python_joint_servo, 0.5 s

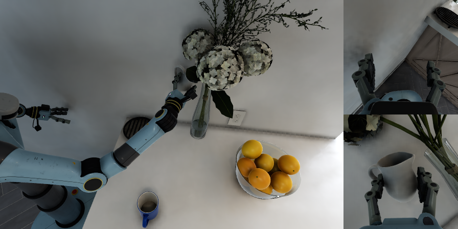R joints 43 21 75 -101 42 -7, 752 -286 348, 86 50 9, 41 -59 -70, 70. L joints -49 -10 141 23 -40 -22, 288 173 28, 82 -21 -54, -11 -97 21, 104. Torso joints 530. Camera 284 -757 819, 45 53 -72, 78 -62 3
right.servo_j([0.759, 0.359, 1.311, -1.755, 0.725, -0.122])
right.gripper.move(0.070)
left.servo_j([-0.853, -0.179, 2.466, 0.406, -0.695, -0.383])
left.gripper.move(0.104)
torso.move(0.530)

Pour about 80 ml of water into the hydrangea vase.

right.servo_j([0.776, 0.364, 1.325, -1.778, 0.735, -0.085])
right.gripper.move(0.055)
left.servo_j([-0.856, -0.182, 2.466, 0.411, -0.692, -0.391])
torso.move(0.518)
